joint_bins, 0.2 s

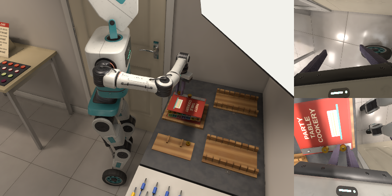R joints 85 10 -90 83 -95 89 -165, 465 7 918, 0 0 -100, -85 53 0, 24. L joints -24 20 -50 32 35 -17 -70, -180 325 393, -34 0 -94, 94 3 -34, 128. Torso joints 386. Base. Camera 359 -1116 1860, -7 74 -67, 100 8 -2

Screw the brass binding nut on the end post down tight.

126 128 130 128 126 129 216 0 128 128 128 128 128 128 128 255 128 128 128 128
